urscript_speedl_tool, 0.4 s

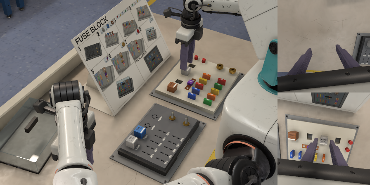R 175 903 1190, 0 100 0, 51 0 86, 40. L -146 807 612, 0 100 0, 33 0 94, 80. Base. Camera 953, 0 66 75, 100 0 0

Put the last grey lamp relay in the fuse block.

speedl(in_tool([-0.001, -0.002, 0.073, 0.00, 0.00, 0.00]), a=5) # right
rq_move(176) # right
speedl(in_tool([0.000, 0.000, 0.000, 0.00, 0.00, 0.00]), a=5) # left
rq_move(95) # left
set_base([0.000, 0.000, 0.000])
